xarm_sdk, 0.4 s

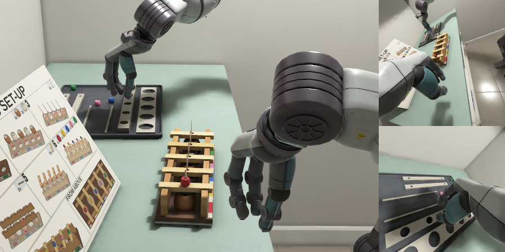R 726 -441 81, 0 0 -100, 51 -86 0, 24, tips 22 36 153, 34 80 154, 9 80 155. L 638 349 141, 0 0 -100, -15 99 0, 20, tips 21 -38 153, 30 -78 155, 6 -78 154. Base. Camera 923 974 559, -25 -89 -38, -96 26 2
right.set_servo_cartesian([726.2, -440.6, 81.2, 179.8, -0.1, 30.7])
right.set_gripper_position(168)
right.move_thumb(21.6, 36.1, 153.3)
right.move_index(34.0, 80.1, 154.3)
right.move_middle(8.7, 79.9, 154.6)
left.set_servo_cartesian([637.8, 349.1, 141.1, -179.8, -0.2, -171.5])
left.set_gripper_position(141)
left.move_thumb(21.2, -37.9, 153.0)
left.move_index(29.8, -77.7, 154.6)
left.move_middle(5.9, -78.4, 154.1)
base.move(0.0, 0.0, 0.0)

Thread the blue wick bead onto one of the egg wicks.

right.set_servo_cartesian([732.3, -526.0, 69.2, 179.4, -0.2, 24.4])
right.move_thumb(20.9, 36.3, 153.3)
right.move_index(34.0, 80.3, 154.3)
right.move_middle(8.8, 79.2, 154.6)
left.set_servo_cartesian([638.0, 348.9, 141.5, -179.9, -0.2, -171.5])
left.set_gripper_position(144)
left.move_thumb(21.0, -37.9, 153.0)
left.move_index(29.8, -77.9, 154.7)
left.move_middle(6.0, -78.5, 154.1)
